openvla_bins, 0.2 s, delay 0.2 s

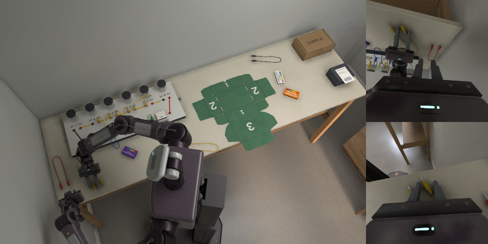R -502 359 1768, 19 95 23, -97 22 -11, 32. L -569 366 1608, -31 -15 94, -88 43 -22, 20. Base. Camera 2612, 0 -45 -89

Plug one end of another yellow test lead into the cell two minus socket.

128 128 128 128 128 128 0 128 128 128 128 128 128 46 128 128 128
